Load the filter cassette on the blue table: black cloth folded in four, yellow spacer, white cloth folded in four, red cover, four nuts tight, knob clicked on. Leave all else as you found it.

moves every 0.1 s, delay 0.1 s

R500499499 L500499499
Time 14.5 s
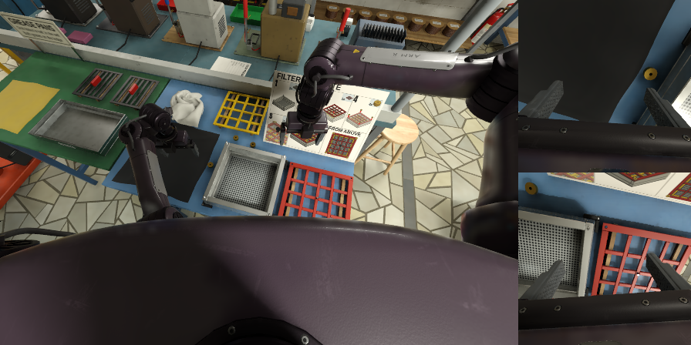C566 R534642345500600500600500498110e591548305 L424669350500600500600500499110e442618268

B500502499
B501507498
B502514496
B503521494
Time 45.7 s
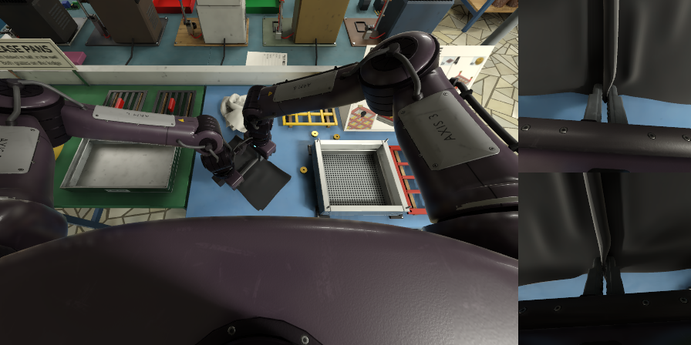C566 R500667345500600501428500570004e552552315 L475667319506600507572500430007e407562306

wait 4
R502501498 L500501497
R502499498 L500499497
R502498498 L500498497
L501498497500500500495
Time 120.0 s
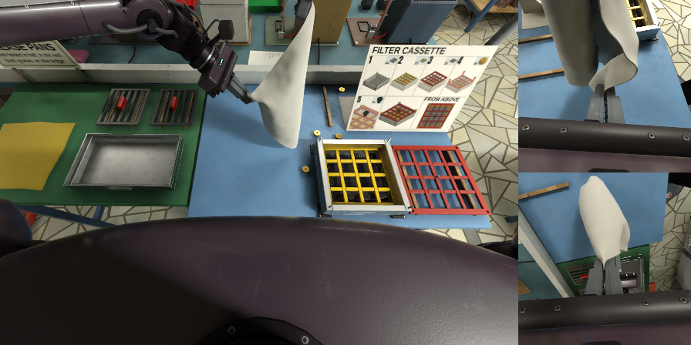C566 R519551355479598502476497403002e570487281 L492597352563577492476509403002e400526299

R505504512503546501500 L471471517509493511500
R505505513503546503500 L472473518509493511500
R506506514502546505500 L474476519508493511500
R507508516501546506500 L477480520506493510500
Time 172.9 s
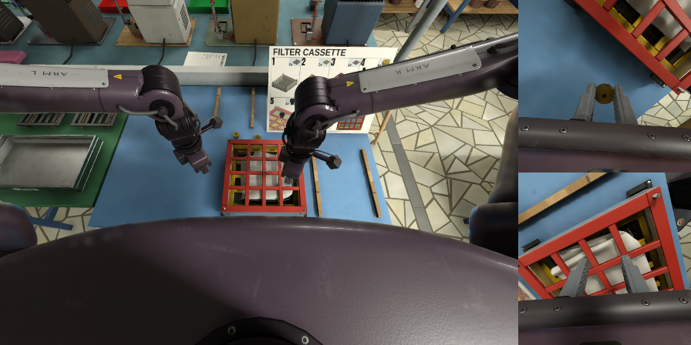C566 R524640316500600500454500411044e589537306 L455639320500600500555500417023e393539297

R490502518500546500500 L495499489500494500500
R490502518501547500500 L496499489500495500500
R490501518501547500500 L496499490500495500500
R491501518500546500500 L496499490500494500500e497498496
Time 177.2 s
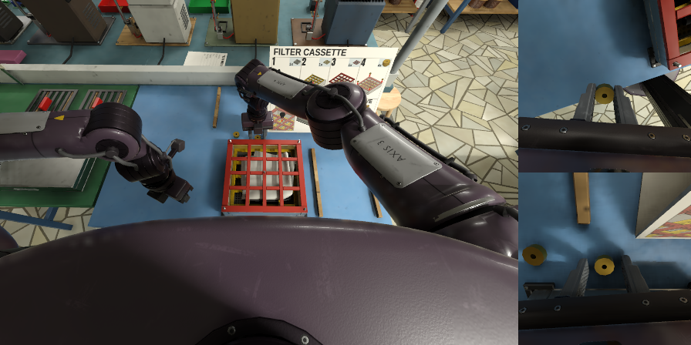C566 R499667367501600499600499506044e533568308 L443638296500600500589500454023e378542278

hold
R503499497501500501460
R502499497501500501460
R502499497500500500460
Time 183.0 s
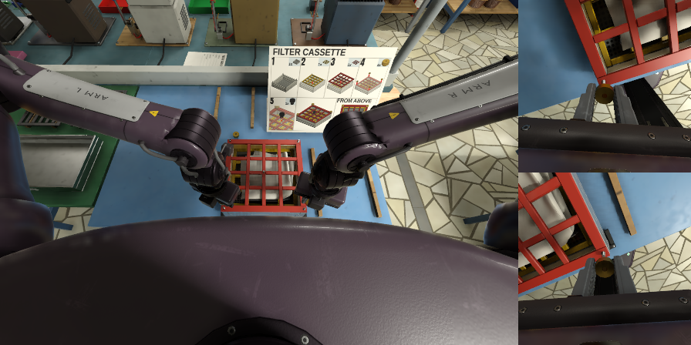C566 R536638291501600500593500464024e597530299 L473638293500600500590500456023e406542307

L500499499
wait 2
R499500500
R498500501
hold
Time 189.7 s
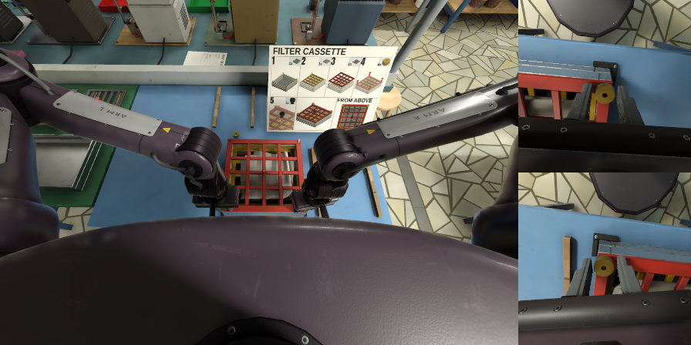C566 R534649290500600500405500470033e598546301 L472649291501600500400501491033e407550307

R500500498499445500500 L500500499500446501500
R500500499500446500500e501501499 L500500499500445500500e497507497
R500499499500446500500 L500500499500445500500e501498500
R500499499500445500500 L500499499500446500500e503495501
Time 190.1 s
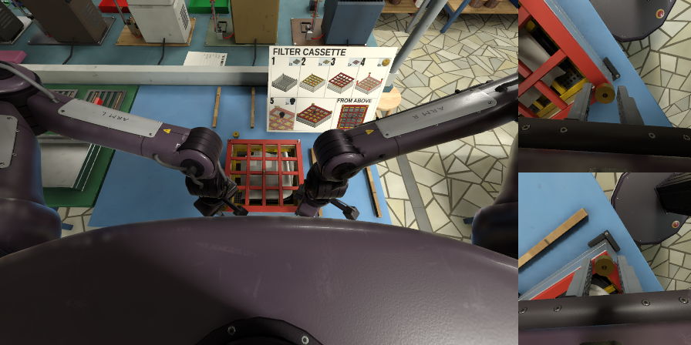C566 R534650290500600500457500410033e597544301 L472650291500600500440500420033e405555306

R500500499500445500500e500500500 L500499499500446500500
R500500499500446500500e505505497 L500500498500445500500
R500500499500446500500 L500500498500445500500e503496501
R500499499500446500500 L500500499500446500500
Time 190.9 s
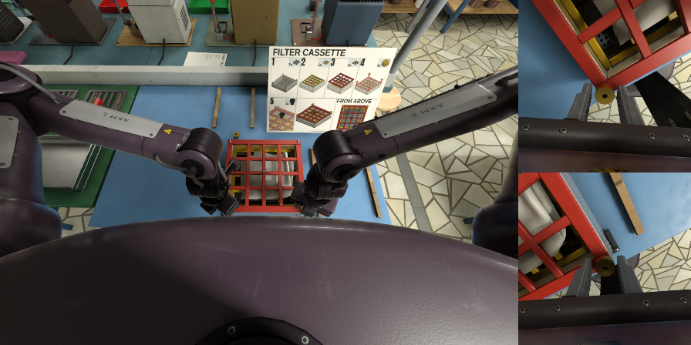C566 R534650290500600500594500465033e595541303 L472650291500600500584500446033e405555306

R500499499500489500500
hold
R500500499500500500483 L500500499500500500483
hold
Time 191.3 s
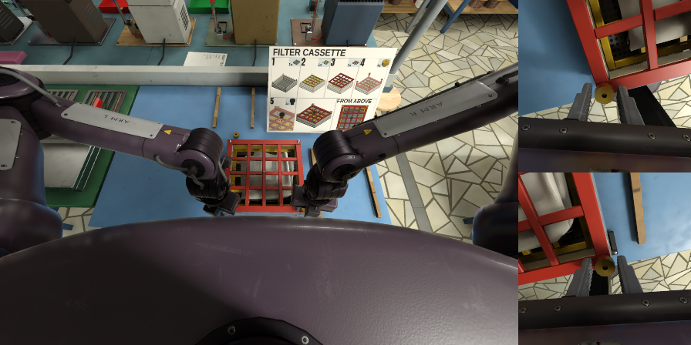C566 R534650290500600500599500483033e595540303 L472650291500600500593500462033e405557306

hold
L500499499
hold
hold
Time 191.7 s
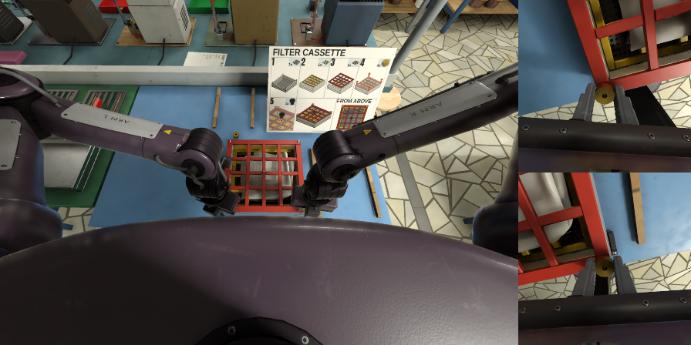C566 R535650290500600500599500483023e595540303 L472650291500600500593500462024e405557306

hold
R499499499500500500490
L500499499500500500490
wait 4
R499499499500523500500 L500499499500523500500e503494502
R499499499500546500500 L500499499500546500500
R499499499500555500500e504507498 L500499499500554500500
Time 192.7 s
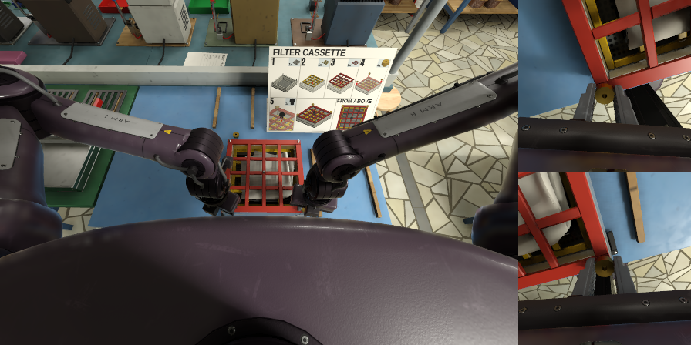C566 R535650290500600500595499470023e595541303 L472650291500600500587500450023e405556306

R499499499500556500500 L500499499500554500500
R499499499500555500500 L500499499500554500500e504491503
R499499499500555500500 L500499499500554500500
R499499499500555500500 L500499499500554500500e504488504
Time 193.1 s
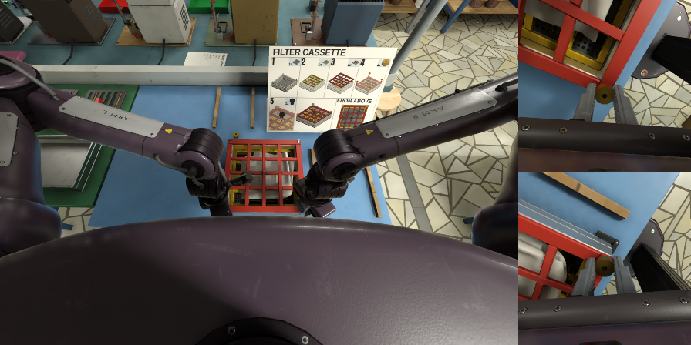C566 R535650290500600500542499409023e597544301 L472650291500600500523500403023e406552307

R499499499500555500500 L500499499500554500500
R499499499500555500500e504506498 L500499499500554500500
R499499499500555500500 L500499499500554500500
R499499499500555500500 L500499499500554500500
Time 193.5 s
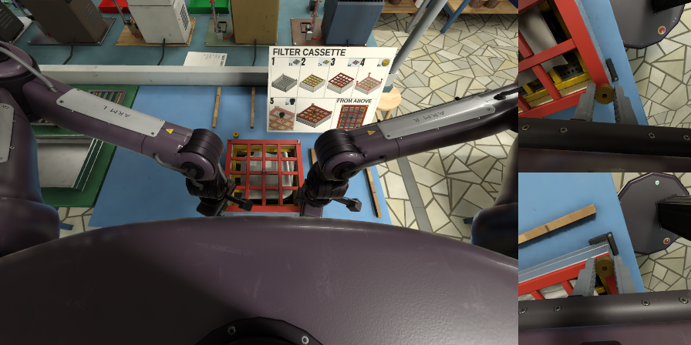C566 R535650290500600500461500408023e599548300 L472650291500600500444500417023e408548309

R499499500500555500500 L500499500500554500500e505488502
R499499500500555500500 L500499500500554500500
R499499500500555500500e502505498 L500499500500554500500
R499499500500555500500 L501499500500554500500
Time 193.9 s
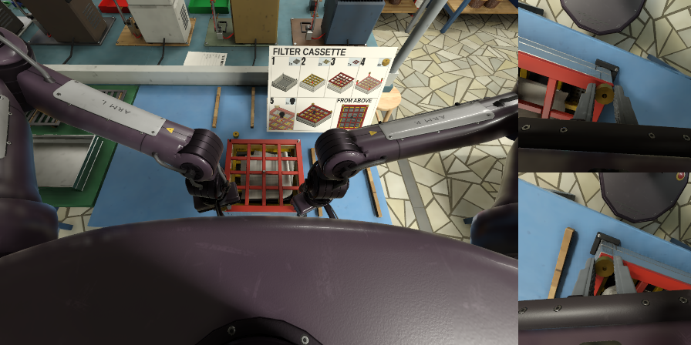C566 R534650290500600500406500467023e601551299 L472649291500600500401500485023e411543310

R499499500500555500500 L501499499500554500500
R499499500500555500500 L501499499500554500500e506488502
R499499500500555500500 L501499499500554500500e503494501
R499499500500555500500 L501499499500554500500e499500500
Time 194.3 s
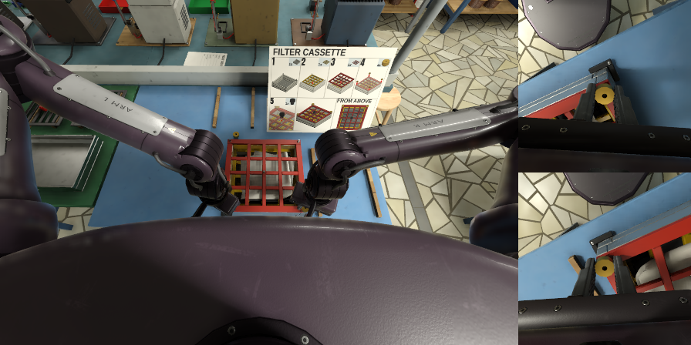C566 R535650290500600500412500547023e603555297 L472650291500600500421500562023e414540310

R499499499500555500500 L500499499500554500500
R499499499500555500500e498495502 L500499499500554500500e499499499
R499499499500555500500 L500499499500554500500e497502499
R499499499500555500500e500498501 L500499499500554500500
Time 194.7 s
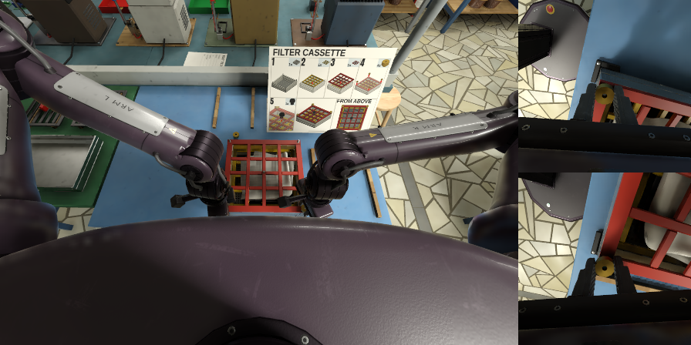C566 R534650290500600500476500597023e602556297 L472650291500600500492500600023e413539310

R499499499500555500500 L500499499500555500500e501499500
R499498499500554500500e498497502 L500498499500554500500e498502499
R499498499500555500510e500497501 L500498499500554500510
R499498499500555500500 L500498499500554500500
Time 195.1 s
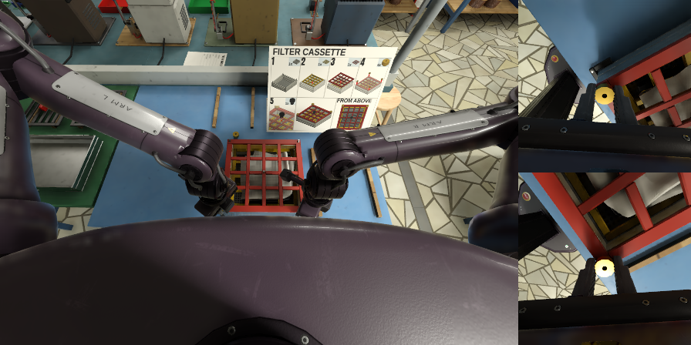C566 R534650290500600500555500583023e602555297 L472650291500600500568500574023e413539310

R499498499500547500500e500503499 L500498499500547500500
R500498499500509500500 L500499498500509500500
R499498499500468500500 L499500499500467500500
R499499499500449500500e499493502 L499500499500448500500
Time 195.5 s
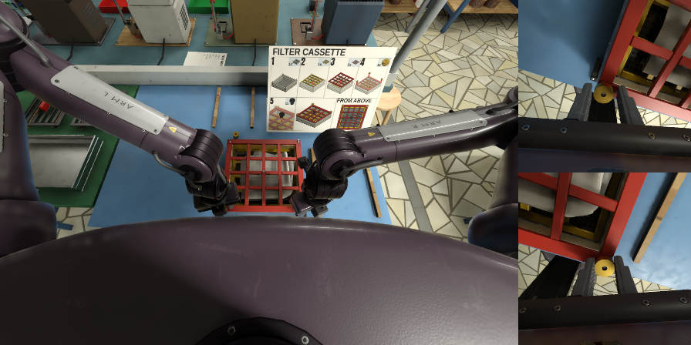C566 R534650290500600500590500543032e602556297 L472649291500600500596500529033e415536311

R500500499500445500500 L499500499500445500500
R500500499500445500500 L500500499500445500500
R500500498500446500500e496492503 L500500499500446500500
R500499499500446500500 L500499499500446500500
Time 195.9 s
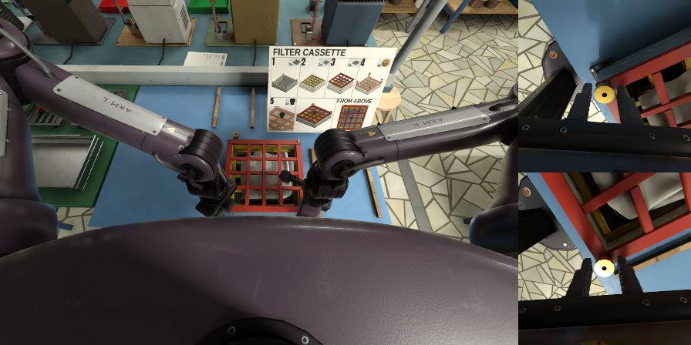C566 R534650290500600500532500595033e602553298 L472650291500600500545500589033e412542310

R500499499500445500500 L500499499500446500500e495508498
R500500499500445500500 L500500499500445500500
R500499499500446500500e497492503 L499499499500445500500
R500499499500446500500 L500499499500446500500
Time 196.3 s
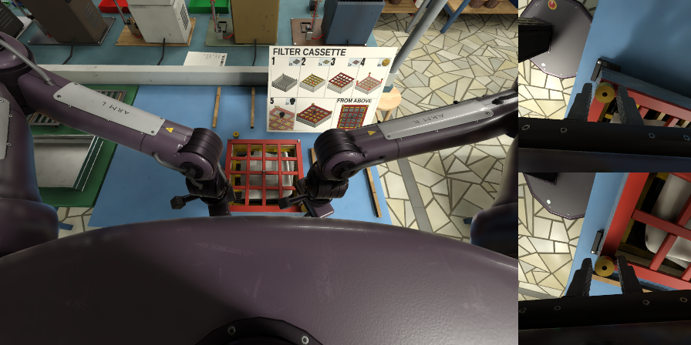C566 R534650290500600500452500588033e600550299 L472649291500600500465501594033e409546309

R499499499500445500500e495491504 L500500499500446500500
R499500499500445501500 L500500499500445500500
R500500499500446501500 L499500499500445501500
R500500499500446500500e495490503 L500500498500446501500e499508499
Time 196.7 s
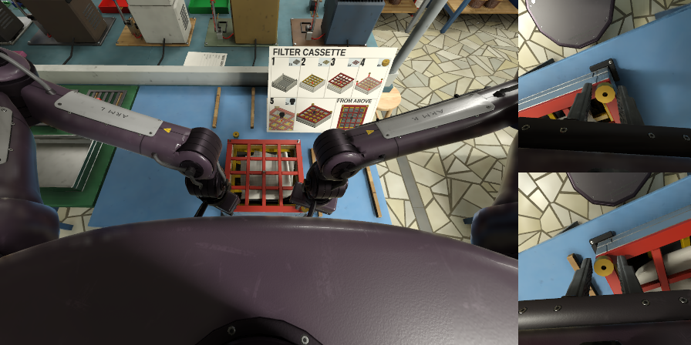C566 R534650290500600500403500523033e599546301 L472650291501600500407501538033e407551307

R500499499501446500500 L500499499500446500500
R500499499501445500500e500500500 L500499499501445500500
R500499498500445500500 L500500499500446500500e500506498
R500499498500446500500 L501499499500446500500e503495502
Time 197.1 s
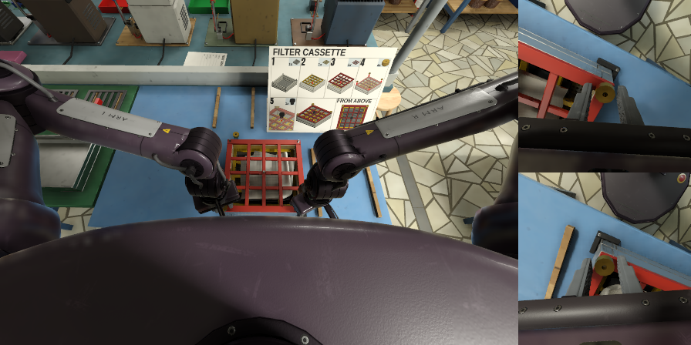C566 R534650290500600500417500444033e597544301 L472650291500600500410500457033e405554306

R500499499500446500500e501501499 L500499499500445500500e504494501
R500500499500446500500e504508498 L500500499500446500500
R500500499500445500500 L500500499500446500500e500503499
R500500499500445500500 L500499498500445500500e502495502
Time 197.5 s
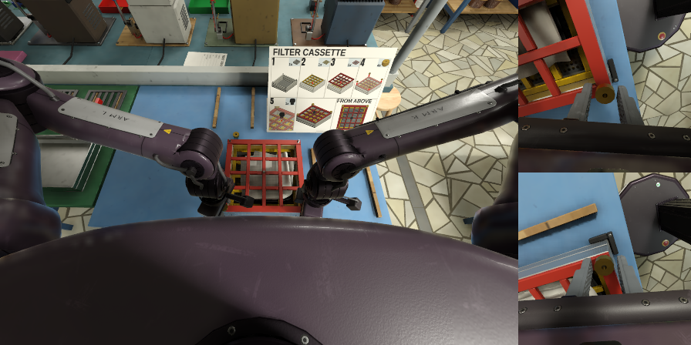C566 R534650290500600500484500401033e597545301 L472650291500600500470500405033e405554307

R500499499500446500500e500501500 L500499499500445500500
R500499499500446500500 L499500499500446500500
R500499499500446500500 L500500499500446500500
R500499499500445500500 L500499499500446500500e498505498
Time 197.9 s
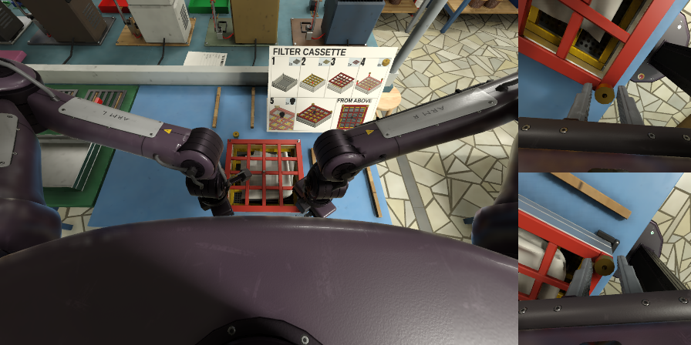C566 R534649290500600500562500422033e597543302 L472649291500600500550500414033e405554307

R500500499500449500500 L500499499500449500500
R499500500500469500500 L500500499500468500500
R500500499500489500500 L500500499500489500500
hold
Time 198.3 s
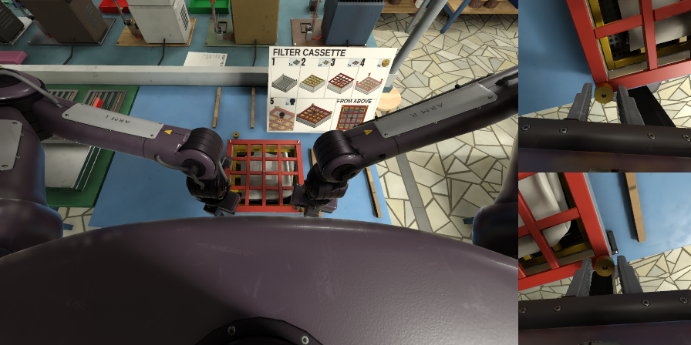C566 R534650290500600500598500479033e595541303 L472650291500600500594500465033e405557306

R500499499500500500483 L500499499500500500483
hold
hold
hold
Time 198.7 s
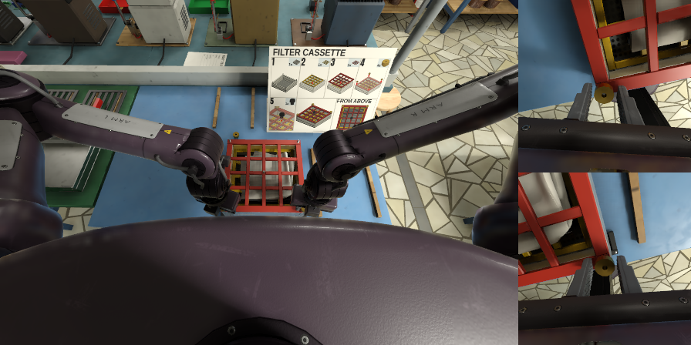C566 R534650290500600500598500481026e595541303 L472650291500600500594500466029e405557306

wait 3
L500500498500500500490
hold
hold
R499500499500523500500 L500500498500523500500
R499500499500546500500 L500500498500547500500e504492503
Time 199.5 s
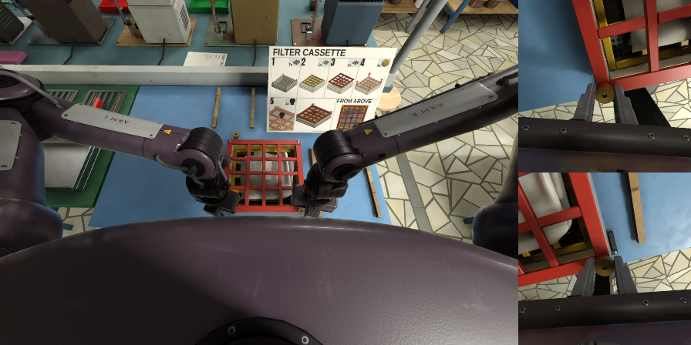C566 R534650290500600500598500480024e595541303 L472650291500600500594500466023e404557306

R499500499500555500500 L500500499500555500500
R499500499500555500500 L500500499500554500500
R499500499500555500500 L500500499500554500500
R499500499500555500500 L500500499500554500500e504491503
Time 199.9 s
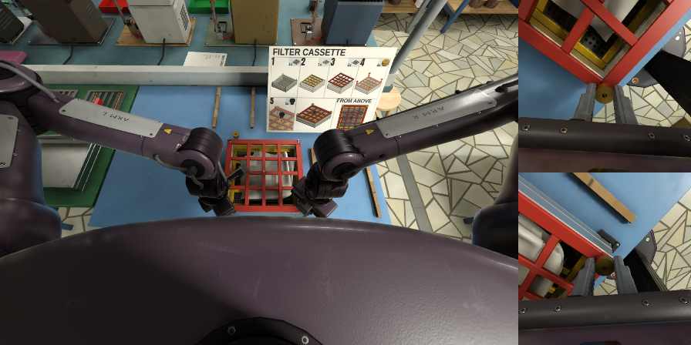C566 R534650290500600500559500419024e598545301 L472650291500600500545500411023e405554307

R499500499500556500500 L500500499500555500500
R499500499500556500500e504506499 L500500499500555500500
R499500499500555500500 L500500499500554500500
R499500499500555500500 L500500499500555500500e505489504
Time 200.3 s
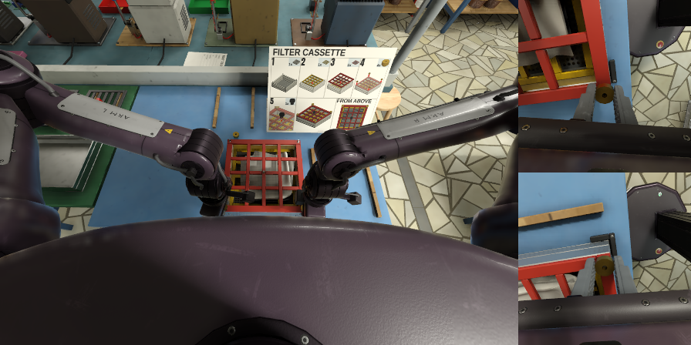C566 R534650290500600500479500402024e600548300 L472650291500600500465500406023e407551308

R499499499500555500500 L500500499500555500500
R499499499500555500500 L500500499500554500500
R499499499500556500500e501505498 L500499499500554500500
R499499499500556500500 L501499499500555500500
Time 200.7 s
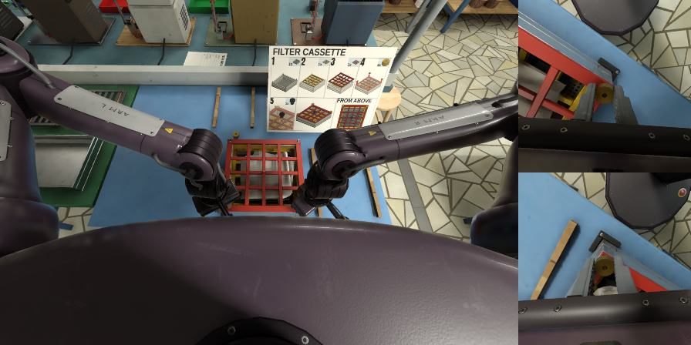C566 R534650290500600500414500449024e601552298 L472650291500600500407500463023e409546309

R499499499500555500500 L501499499500555500500e508487503
R499499499500555500500 L501499499500554500500
R499499499500555500500 L501499499500554500500
R499499499500555500500e501506498 L501499499500555500500
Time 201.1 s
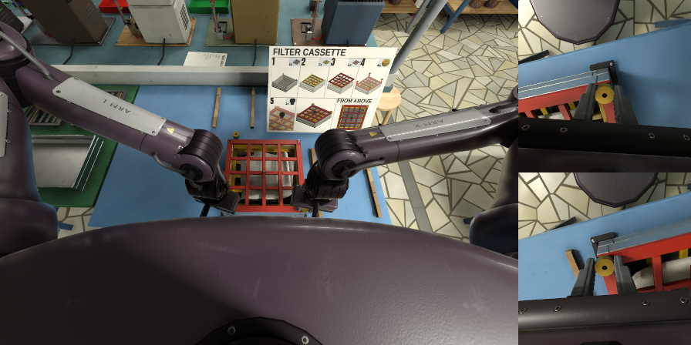C566 R534650290500600500404500529024e603555297 L472650291500600500410500543023e412542310

R499499499500555500500e499496502 L501499499500555500500
R499499499500555500500e497493503 L501499499500554500500e501500500
R499499499500555500500 L501499499500554500500
R499499499500555500500 L501499499500555500500
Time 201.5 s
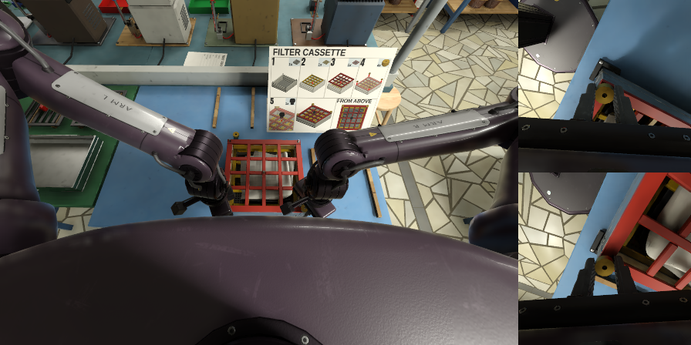C566 R534650290500600500457500590024e602555297 L472650291500600500471500596023e413539310

R499499499500555500500e500501500 L501499499500555500500e499502499
R499499499500555500500e498492504 L501499499500554500500
R499499499500555500500 L501499499500554500500e503497501
R499499499500555500510 L501499499500555500510e500501500
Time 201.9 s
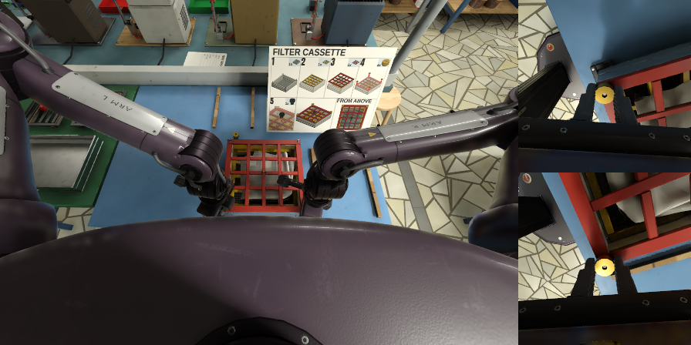C566 R535650290500600500538500593024e602555297 L472650291500600500550500586023e414539310

R499499499500555500509 L501499499500555500500
R499499499500547500500 L501499499500547500500
R500499499500508500500e501499500 L501499499500509500500
R501500499500467500500 L500499498500467500500
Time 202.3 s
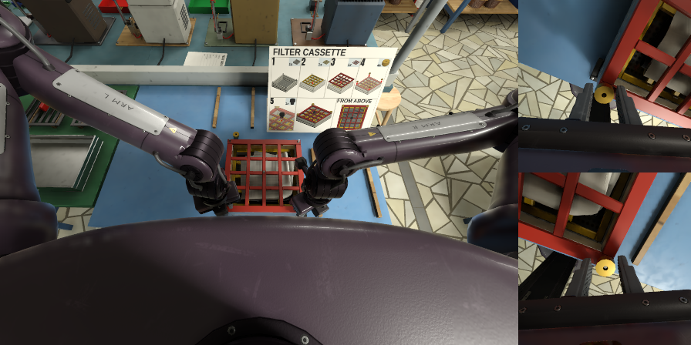C566 R534650290500600500592500538034e603557297 L472650291500600500597500525033e415537311

R500500499500449500500 L499500499500448500500
R499499499500446500500e498492503 L498500499500446500500
R499499499500446500500 L499500499500446500500
R500500498500445500500 L500500499500445500500
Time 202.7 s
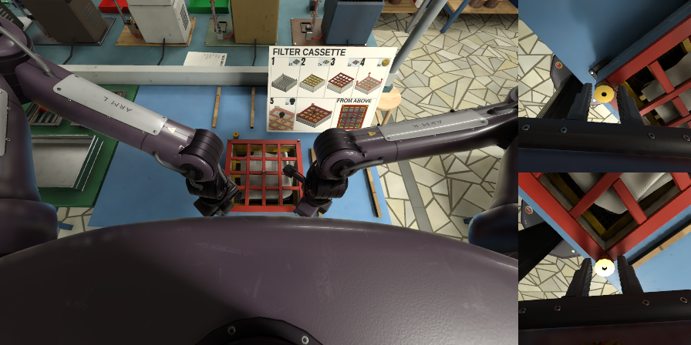C566 R534650290500600500552500586033e602555298 L472650291500600500563500578033e412541310

R500500499500445500500e498493503 L500499499500445500500
R500499499500445500500 L500499499500446500500
R500499499501446501500 L500500499500446500500
R500500499500446501500e499491501 L500500499500446500500e495508499
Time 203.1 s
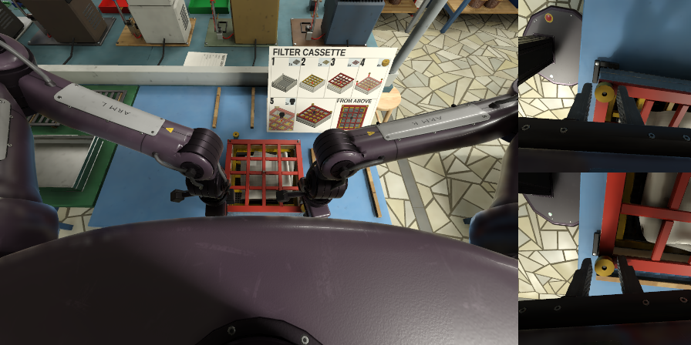C566 R534650290500600500471500596033e601552299 L472650291500600499485501599033e409546309

R500499499500446500500 L500499499500446500500
R500499499500446500500 L500499499501445500500
R499499499500445500500e496492504 L499500499500445501500
R499500499501445500500 L500500499500446500500
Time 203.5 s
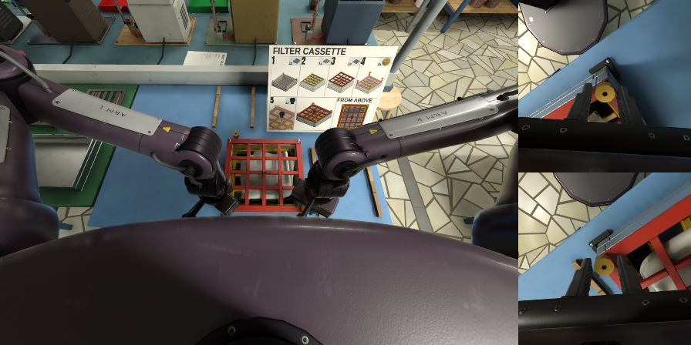C566 R534649290500600500410500544033e600548300 L472649291500600500417500556033e407550308

R500500499501446500500 L500500499500446500500
R500500499500446500500e495491503 L500500498500445500500
R500499499500445500500 L500499499500445500500e499505498
R500499499500445500500 L500499499500446500500e503496501
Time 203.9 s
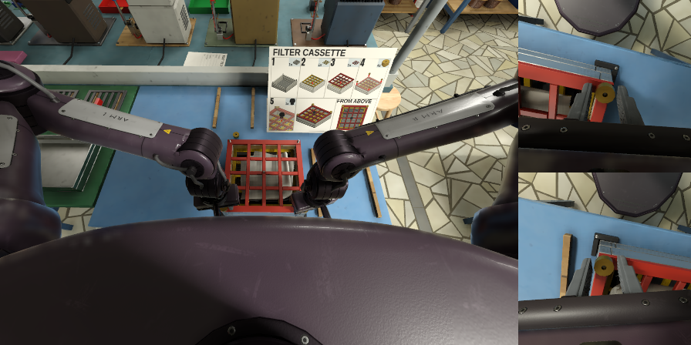C566 R534650290500600500407500464033e598545301 L472650291500600500403500477033e405555306

R500499499500446500500e503503499 L500499499500446500500e503494502
R500499499500446500500 L500499499500446500500
R501500498500446500500 L500500499500445501500e500504500
R500500499500445500500e501501499 L500500499500445501500e505496503
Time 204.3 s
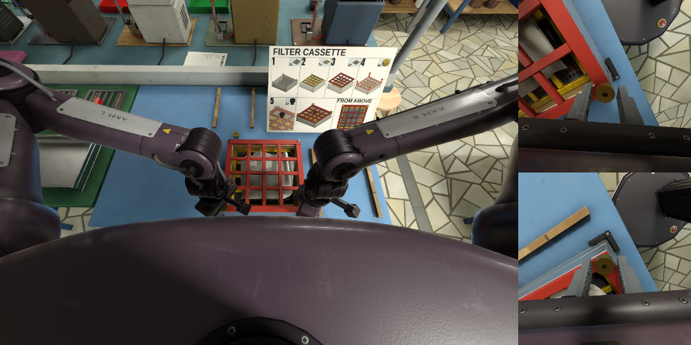C566 R534650290500600500464500407033e597544301 L472649291500600500451500413033e405554306

R500499499500445500500 L500500499500446500500
R500500499500446500500 L500499499500446500500e497505498
R499500499500446500500e500501500 L500499498500446500500e501500500
R499499499500446500500e503505498 L500500499500446500500e502494502
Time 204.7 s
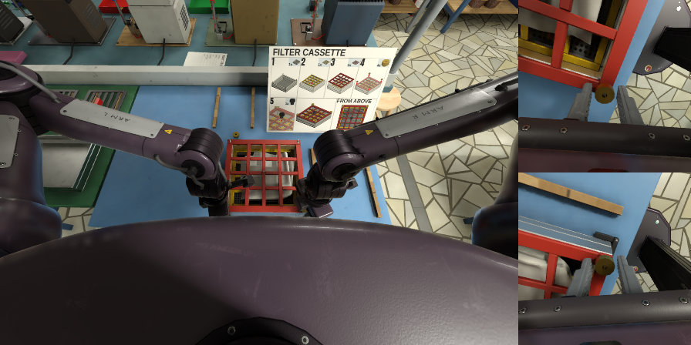C566 R534650290500600500545500410033e596543302 L472650291500600500531500405033e405555307

R501499499500445500500 L500500499500445500500
R501500499500449500500 L500499499500449500500e497504498
R500499499500469500500 L500499499500468500500
R499499499500489500500
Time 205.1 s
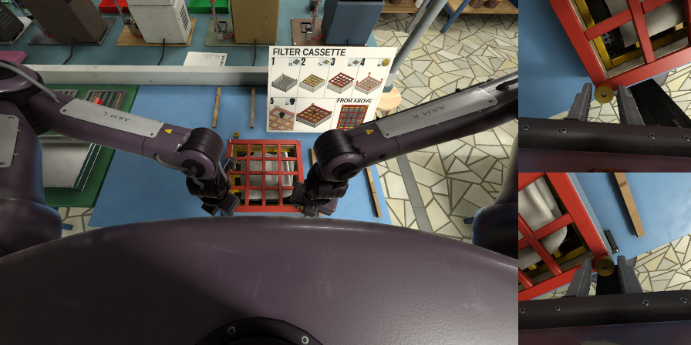C566 R534650290500600500596500470033e597543302 L472650291500600500590500457033e406555307

hold
R500500499500500500483 L500500499500500500483
hold
hold
hold
